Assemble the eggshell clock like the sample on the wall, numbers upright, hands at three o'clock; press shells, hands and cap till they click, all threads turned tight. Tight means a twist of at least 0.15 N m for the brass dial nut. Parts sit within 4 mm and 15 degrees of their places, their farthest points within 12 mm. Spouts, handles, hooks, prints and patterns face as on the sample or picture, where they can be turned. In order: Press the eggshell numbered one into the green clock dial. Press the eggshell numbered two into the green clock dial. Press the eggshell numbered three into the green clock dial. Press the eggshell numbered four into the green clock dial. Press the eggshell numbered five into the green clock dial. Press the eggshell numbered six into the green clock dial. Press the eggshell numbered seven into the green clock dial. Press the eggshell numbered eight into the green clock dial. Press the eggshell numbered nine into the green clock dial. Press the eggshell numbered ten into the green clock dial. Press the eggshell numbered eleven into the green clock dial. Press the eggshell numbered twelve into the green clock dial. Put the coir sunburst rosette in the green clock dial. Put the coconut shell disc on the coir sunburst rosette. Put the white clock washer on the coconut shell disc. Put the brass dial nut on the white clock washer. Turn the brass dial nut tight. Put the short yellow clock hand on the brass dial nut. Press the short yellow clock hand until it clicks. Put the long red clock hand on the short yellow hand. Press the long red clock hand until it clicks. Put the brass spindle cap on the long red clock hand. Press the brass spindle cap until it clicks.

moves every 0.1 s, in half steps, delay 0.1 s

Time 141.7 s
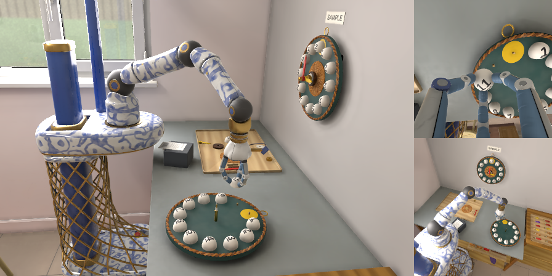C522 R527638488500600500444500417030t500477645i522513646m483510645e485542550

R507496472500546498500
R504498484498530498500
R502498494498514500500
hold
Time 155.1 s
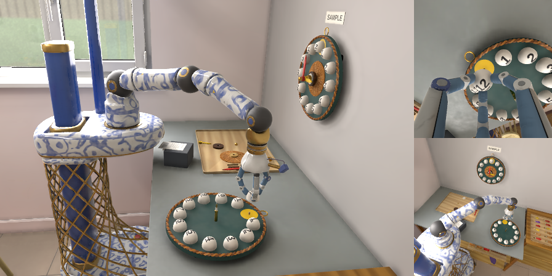C522 R538641469500600500413500451029t500476645i520512645m482510646e486561530

R492552500500498500500
R496542500500496500500
R498530500
R500520500
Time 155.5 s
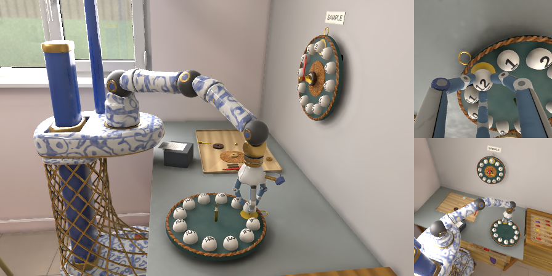C522 R537651469500600500414500449029t500476645i520512645m482510646e486566529

R500516500t500524487i471482480m529483480
R500516500
R500516500
R500514500
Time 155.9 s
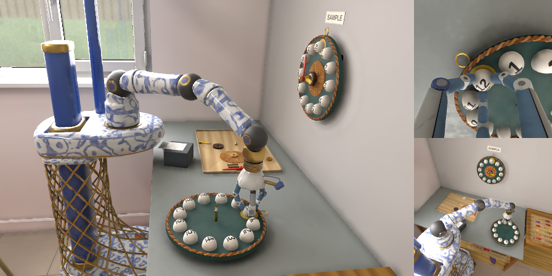C522 R537654469500600500414500449029t500476645i520512645m482510646e487568529

R500518500
R500522500500500500500
R500526500i470483481m530483479
R500532500
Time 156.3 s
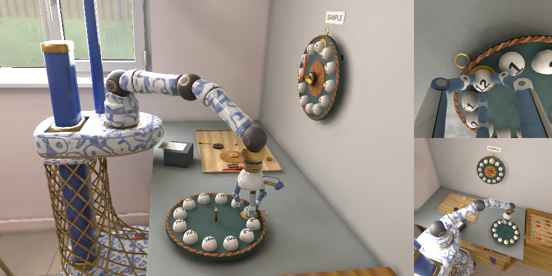C522 R537654469501600500414500449029t500476645i520512645m482510646e487568529

R500534500
R500534500
hold
hold
R498524500t500512495i484490492m517490492
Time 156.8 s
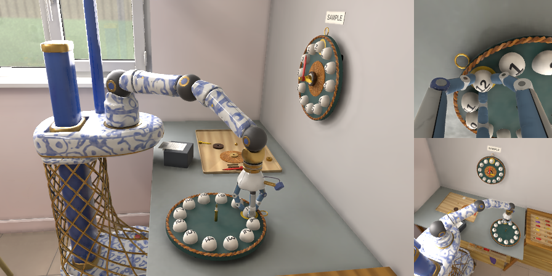C522 R537655469501600499414500448030t500477644i520512645m481511645e486569528

R498514500t500500501i499500500m501500500
R500506500t500499500i500501500m500501500
R500496500t500499500i501501500m499501500
R498476502t500499499i501501500m499501500
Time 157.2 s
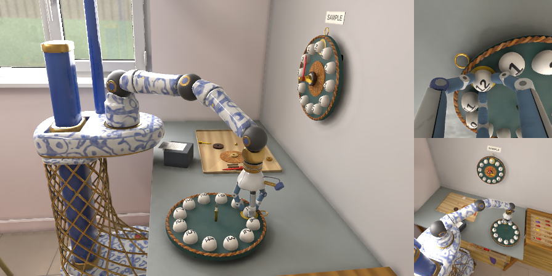C522 R537654469500600500414500449033t500475645i521513645m480511645e487568529

R498456508t500498500i502501500m498501500
R499450536500496500500t500492501i507504501m491505501
R500456568500492500500i508504501m491505501
R498474590500492502500t500494501
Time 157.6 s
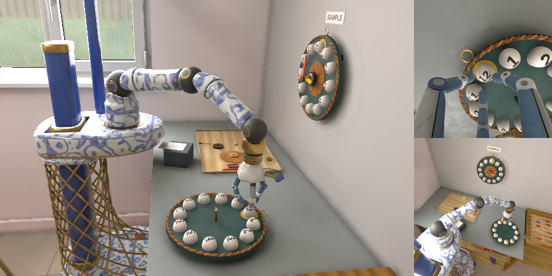C522 R537647472501600500415501448039t500472645i524515646m477513646e487560533

R499490598500492502500t500497501m496502501e514448584
R499498602500490502500m498501500e508454584
R499500602500490502500e502460580
R499502600502490500500t500499500i501500500
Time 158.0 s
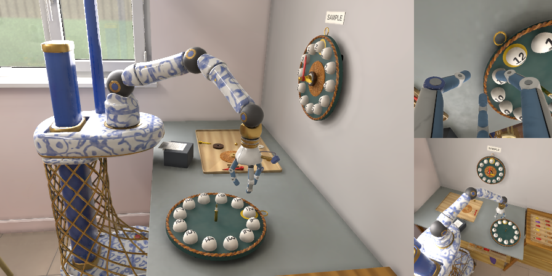C522 R537643494501600500419500442053t500465646i530518646m470517647e490546552

R499504600502492500500
R497506602500492502500
R497508602500490502500
R499508600500490502500
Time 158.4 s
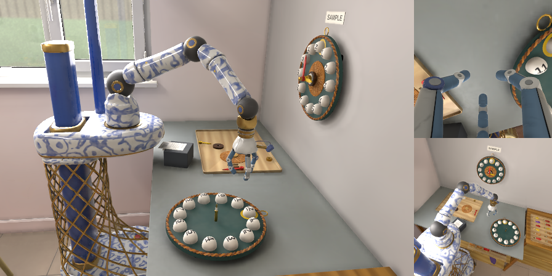C522 R536644516501600500423500437054t500464647i530518646m470517646e489538567

R499508600502492502500
R499508600502492500500
R499508600500490500500
R497508600500490502500
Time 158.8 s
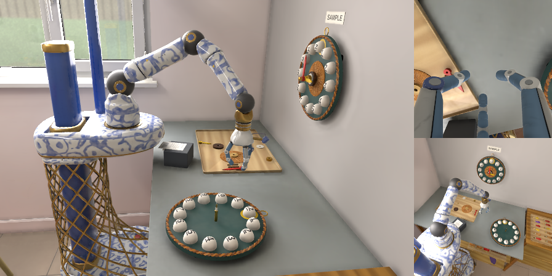C522 R536646538501600500427500431055t500464647i531518646m470517646e486534580

R497508600500492502500
R499508600500492500500e482498561
R499508602502490500500e482502559
R499506600502490500500
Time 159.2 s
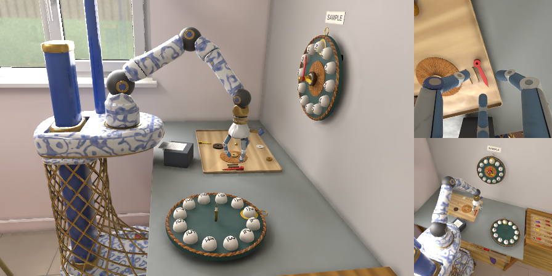C522 R536648561500600499432500426055t500464647i531518646m470517646e482533594

R499506596500492500500
R498506588500492500500
R498506576500492500500
R499504554502492500500
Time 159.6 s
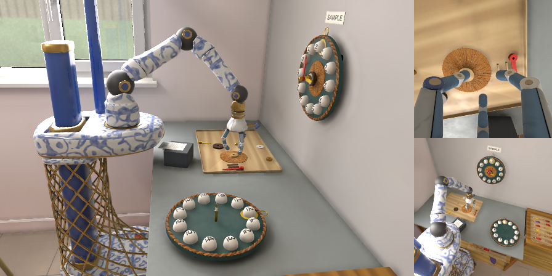C522 R536649584500600499438500421055t500464647i531518646m470517646e477534607

R499504536502490500500
R498502516
hold
hold
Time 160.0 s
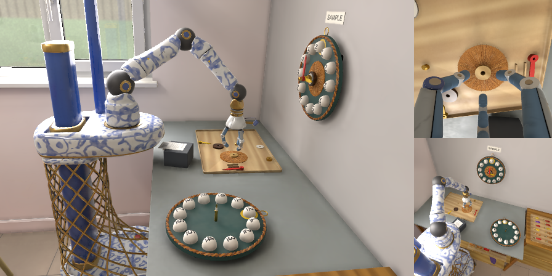C522 R536650591500600500442500418055t500464647i531518646m470517646e476534608

hold
R500524500
R498546500
R500544500
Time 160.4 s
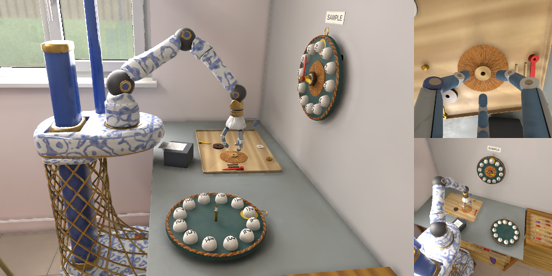C522 R535652591500600500442500418055t500464647i531518646m470517646e477536608

R500532500
R500518500
hold
hold
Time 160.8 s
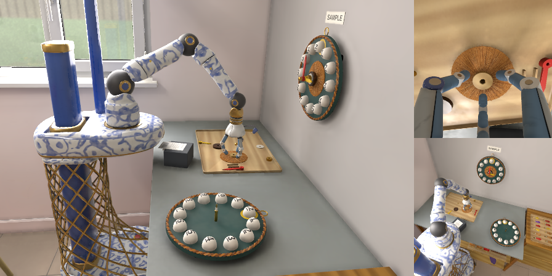C522 R535660591500600500442500418055t500464647i531518646m470517646e479540608

hold
Rt500505500i496498500m504498500
hold
Rt500505500i496498500
Rt500505500i496498500m504498500
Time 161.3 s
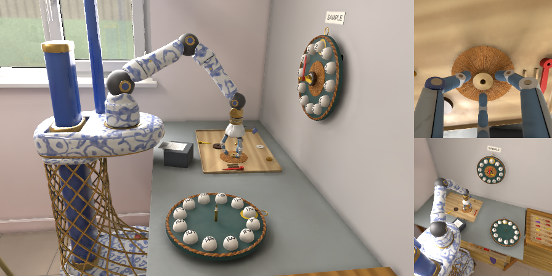C522 R535660591500600500442500418049t500468647i528517646m472516646e479540608

Rt500505500i496498500m504498500
Rt500505500i497498500m504498500
Rt500505500i497498500m504498500
Rt500505500i497498500m504498500
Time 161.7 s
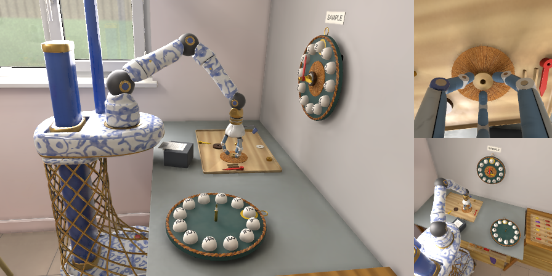C522 R535660591500600500442500418038t500474646i524514646m476514646e479540608

Rt500505500i497498500m503498500
Rt500500501i496498500m504497500
Rt500499500i499499500m499500500
Rt500507497i493496497m507495497
R500488496
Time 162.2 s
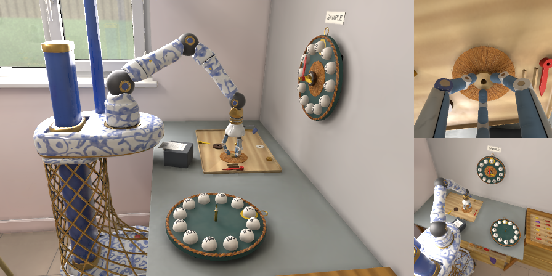C522 R535660591500600500442500418031t500477647i521512646m479512647e479540608

R498466488i493496497m508496497
R493456464t500505498i494496497m507496497
R486460428t500506498i493496497m508496497
R483468402t500507497i491495496m509495496
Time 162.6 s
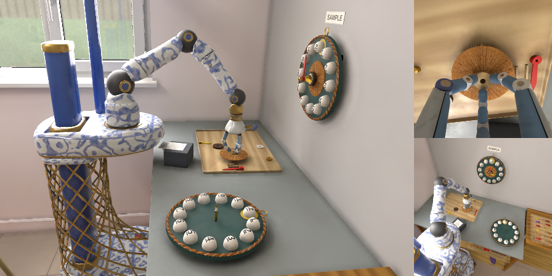C522 R534653585501600500442500418025t500481646i519511645m482510646e478533604

R481476394t500508497i490495496m510494496
R479480395t500509496i489494495m511494494
R479480395t500510496i488493495m512493494
R479480395i487492493m514492493
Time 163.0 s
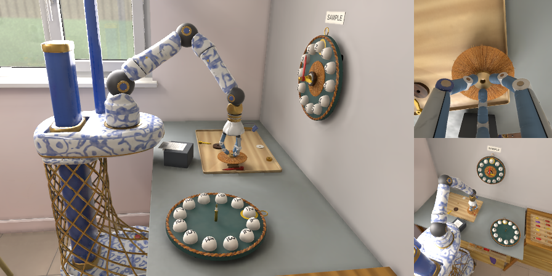C522 R530647562501600500442501418025t500481646i519511646m482510646e479527591

R479480395t500511495i486492493
R481480392t500512494i485491492m516491492
R481480392498500500500
R479480395e505500450
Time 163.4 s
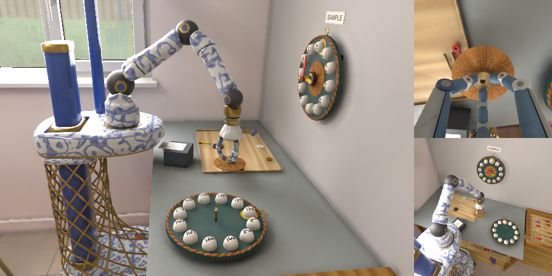C522 R525643538500600500442501418025t500481646i519511646m482510646e480525577

R479480397
R479480395t500510496i488493494m513493494
R481480394
R481480394
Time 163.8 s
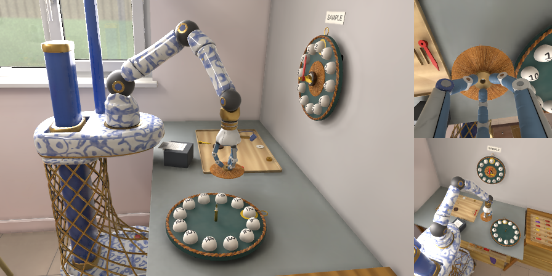C522 R520638515500600500442500418025t500481646i519511646m482511646e481526564

R479480395
R479480395
R479480395
R481482394
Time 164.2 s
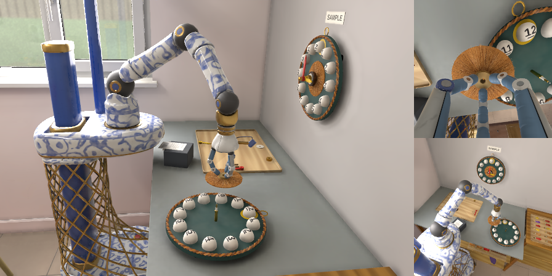C522 R516635494500600500442500418025t500481646i519511646m482511646e481528553

R481486394
R481490400
R482494410t500511495i486493493m514492493
R486496430t500512494i485491492m516491491
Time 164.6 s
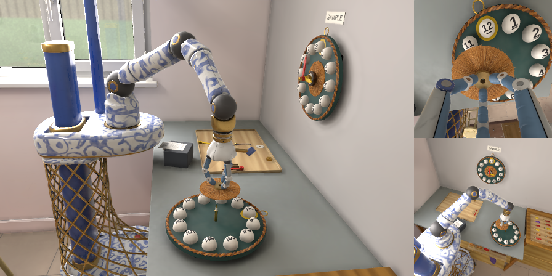C522 R512631471500600500442500418025t500481646i519511646m482511646e479535538

R491498454t500511495i487492493m514492493
R495500474t500510495i488493494m513493493
hold
hold
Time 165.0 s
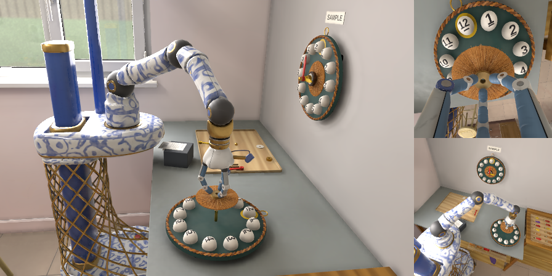C522 R509631460500600500442500418025t500481646i519511646m482511646e477540529

hold
R500498500
R500500500
R500510500
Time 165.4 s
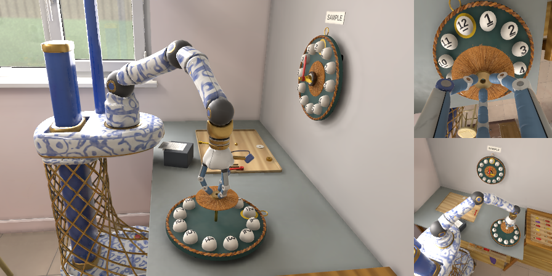C522 R509631460500600500442500418025t500481646i519511646m482511646e477540529

R500522500
R500522498
R498518498
R498520500
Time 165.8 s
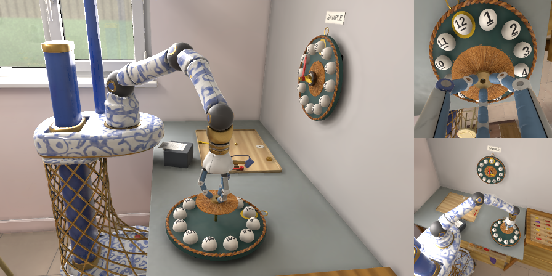C522 R509635459500600500442500418025t500481646i519511646m482511646e478541528

R500524500
R500524500
R500522500
R500520500
